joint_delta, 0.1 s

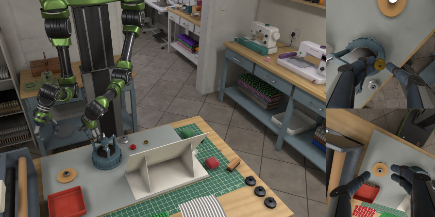R joints 21 3 122 -25 -92 -147, 451 -410 1085, -1 0 -100, -47 88 1, 45, tips 0 -32 145, 12 30 146, -12 30 146. L joints -40 36 58 39 -107 76, 475 -199 1004, 0 0 -100, -88 -48 0, 23, tips 0 21 145, 12 -19 147, -12 -19 147. Torso joints 780. Base. Camera 1696 -336 1971, -76 35 -55, 42 91 0

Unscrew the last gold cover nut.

R500500500500500500501t500500500i500500500m500500500 L500500497499503498480t500495500i500505500m500505500 B500500500
